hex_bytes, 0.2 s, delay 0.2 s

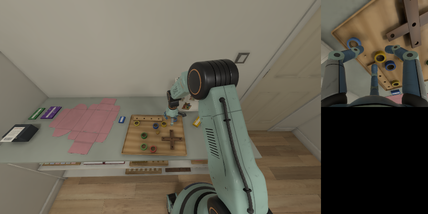R 82 679 483, 0 100 0, -87 0 -49, 57, tips 0 -37 146, 32 18 147, -32 18 146. Base. Head -8 48. Camera 766, 0 74 67, 100 0 0

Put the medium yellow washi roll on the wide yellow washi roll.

7928848958037E67E597B800800800800800800800800800800800800800800
